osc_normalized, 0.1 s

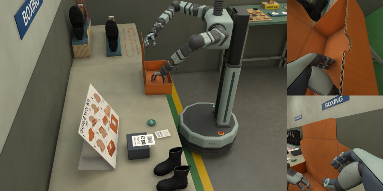R 514 29 981, -24 82 -52, 87 42 26, 33, tips 13 16 104, 18 62 105, 4 63 105, -11 63 102. L 452 238 793, 1 0 -100, -74 68 -1, 81, tips 13 7 103, 17 -89 104, 2 -95 104, -10 -90 102. Base. Camera 481 1931 1890, 4 -81 -58, -100 -4 -1

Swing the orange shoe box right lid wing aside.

[0.009, -0.008, 0.027, 0.052, 0.055, -0.069, 0.17, 0.000, 0.000, 0.000, 0.000, 0.000, 0.000, 0.000, 0.000, 0.000, 0.000, 0.000, 0.000, 0.000, 0.000, 0.000, 0.000, 0.000, 0.000, -1.00, 0.000, 0.000, 0.000, 0.000, 0.000, 0.000, -0.001, 0.010, 0.005, 0.000, 0.000, 0.000, 0.000, 0.000, 0.000]
